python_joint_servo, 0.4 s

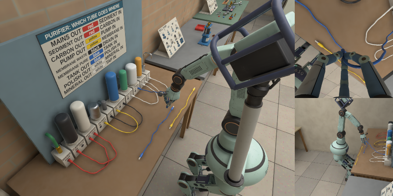R joints 5 -4 131 -3 28 67, 360 -40 940, 23 -6 -97, 33 -93 13, 3, tips 0 -11 148, 6 6 146, -6 6 146. Torso joints 204. Base. Camera 48 754 1766, 37 -63 -68, -86 -51 0
arm.servo_j([0.084, -0.065, 2.294, -0.046, 0.494, 1.170])
arm.gripper.move(0.003)
arm.move_thumb(0.000, -0.011, 0.148)
arm.move_index(0.006, 0.006, 0.146)
arm.move_middle(-0.006, 0.006, 0.146)
torso.move(0.204)
base.move(0.000, 0.000, 0.000)

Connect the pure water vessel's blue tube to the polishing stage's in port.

arm.servo_j([0.042, -0.071, 2.389, 0.030, 0.054, 1.461])
arm.gripper.move(0.000)
arm.move_thumb(0.000, -0.004, 0.145)
arm.move_index(0.004, 0.002, 0.144)
arm.move_middle(-0.004, 0.003, 0.144)
